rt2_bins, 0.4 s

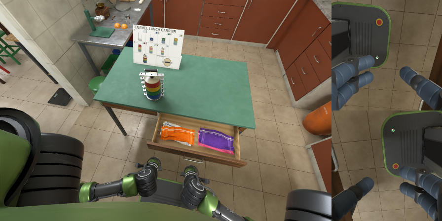R 203 -79 863, 0 0 -100, -100 0 0, 32, tips 0 -25 145, 12 24 146, -12 24 146. L 205 96 864, 0 0 -100, 100 0 0, 32, tips 0 25 145, 12 -24 147, -12 -24 147. Base. Camera 101 14 1670, 52 11 -85, 21 -98 0

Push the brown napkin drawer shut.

0 127 128 128 128 128 128 190 128 128 128 128 128 128 128 128 128 127 128 128 128 128 128 189 128 128 128 128 128 128 128 128 128 128 128 128
